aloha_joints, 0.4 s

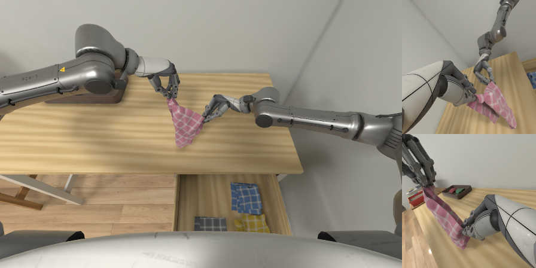R joints 48 54 -70 116 70 -20 58, 550 -15 1006, -36 72 -59, 89 45 0, 0, tips 17 42 135, 26 52 135, 6 52 136, -11 51 131. L joints 54 64 -52 133 68 -51 20, 549 99 1132, 9 -17 -98, -46 87 -19, 0, tips 17 -42 135, 26 -56 136, 7 -55 137, -11 -51 131. Torso joints 836. Base. Head 0 56. Camera 127 0 1522, 56 0 -83, 0 -100 0
[0.938, 1.115, -0.908, 2.326, 1.183, -0.881, 0.342, 0.00, 0.017, -0.042, 0.135, 0.026, -0.056, 0.136, 0.007, -0.055, 0.137, -0.011, -0.051, 0.131, 0.832, 0.936, -1.215, 2.021, 1.219, -0.342, 1.013, 0.00, 0.017, 0.042, 0.135, 0.026, 0.052, 0.135, 0.006, 0.052, 0.136, -0.011, 0.051, 0.131, 0.836, 0.000, 0.000, 0.000, 0.001, 0.976]

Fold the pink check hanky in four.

[0.917, 1.094, -0.927, 2.342, 1.009, -0.947, 0.543, 0.00, 0.019, -0.060, 0.129, 0.023, -0.047, 0.132, 0.006, -0.047, 0.133, -0.011, -0.052, 0.131, 0.781, 0.946, -1.136, 2.075, 0.976, -0.483, 1.186, 0.01, 0.019, 0.061, 0.129, 0.023, 0.043, 0.132, 0.006, 0.047, 0.134, -0.011, 0.051, 0.132, 0.836, 0.000, 0.000, 0.000, 0.001, 0.976]
